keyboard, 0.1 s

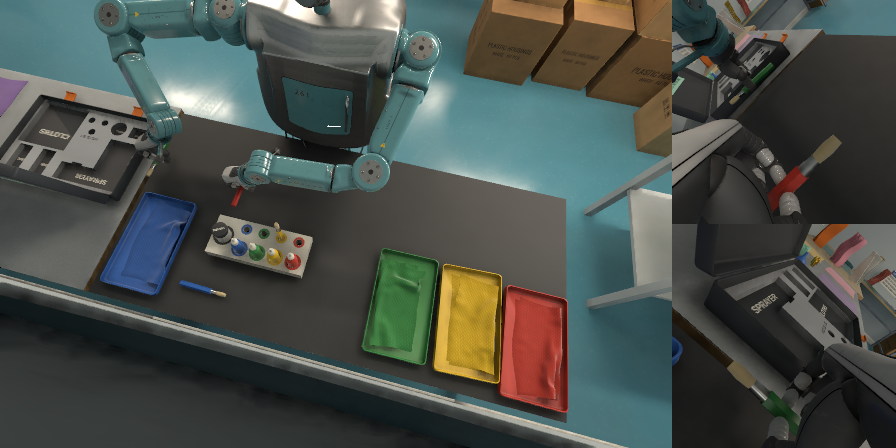R -555 966 622, 1 100 -2, -96 1 26, 4, tips 18 33 106, 19 60 107, 6 44 64. L -279 964 521, -1 100 0, 96 1 -27, 4, tips 18 -33 106, 19 -60 108, 6 -45 65. Base. Camera 1003, 1 92 38, 100 -2 0

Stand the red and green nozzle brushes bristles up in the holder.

R> d4 r5 s5 k1 q1 l1 x4 L> d4 r6 i1 j1 x3
